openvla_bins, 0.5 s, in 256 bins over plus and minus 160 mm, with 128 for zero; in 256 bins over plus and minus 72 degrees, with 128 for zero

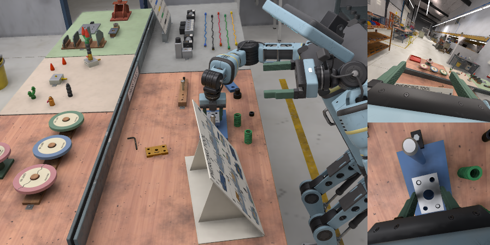R 129 -22 1779, 7 74 67, 100 -3 -7, 56. L 224 -113 1075, -98 3 20, 13 -67 73, 110. Base. Camera 1013, -7 -84 -54

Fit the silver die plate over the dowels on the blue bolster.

128 138 134 128 129 128 100 128 128 128 128 128 128 255 128 128 128
